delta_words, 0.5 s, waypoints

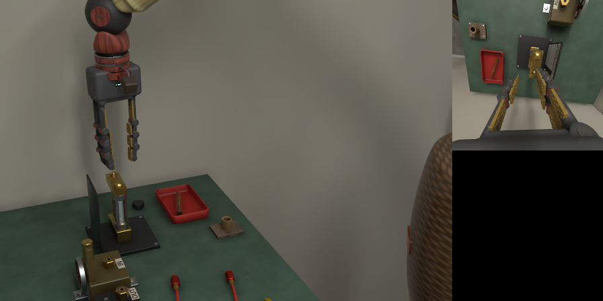R -204 484 1037, 1 100 0, -84 1 -54, 40. Camera 654, 1 42 91, 100 -1 0

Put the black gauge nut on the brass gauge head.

R right 14 down 15 away 61 ccw 21
